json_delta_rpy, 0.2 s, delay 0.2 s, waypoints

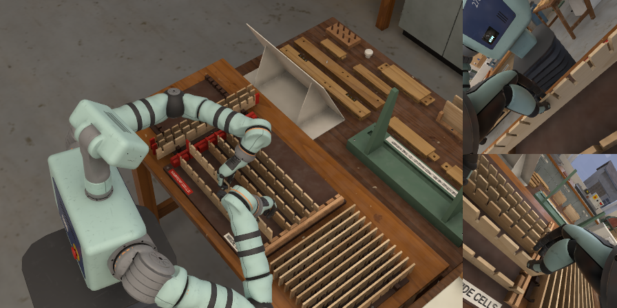R 446 -116 118, 0 0 -100, 99 17 0, 20, tips 12 23 105, 17 56 105, 3 56 105. L 416 54 92, -8 -2 -100, 98 19 -8, 2, tips 13 -32 104, 18 -45 105, 3 -46 105. Base. Camera -51 -904 1585, 28 55 -78, 89 -46 0

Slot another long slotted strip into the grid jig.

{"right": {"position": {"x": -0.3, "y": -0.5, "z": -3.5}, "rotation": {"roll": -0.4, "pitch": -0.5, "yaw": 0.4}, "thumb": {"thumb_x": 0.1, "thumb_y": 0.0, "thumb_z": 0.0}, "index": {"index_x": 0.9, "index_y": 0.1, "index_z": 0.0}}, "left": {"position": {"x": -0.8, "y": 0.2, "z": -4.7}, "rotation": {"roll": -0.2, "pitch": -0.2, "yaw": -0.1}, "grip": 0.01, "thumb": {"thumb_x": 1.1, "thumb_y": -9.4, "thumb_z": -3.4}, "index": {"index_x": -0.5, "index_y": 6.7, "index_z": -2.5}, "middle": {"middle_x": 0.3, "middle_y": 3.1, "middle_z": -1.4}}, "base": {"forward": 0.3, "left": -0.1, "turn_left": 0.1}}
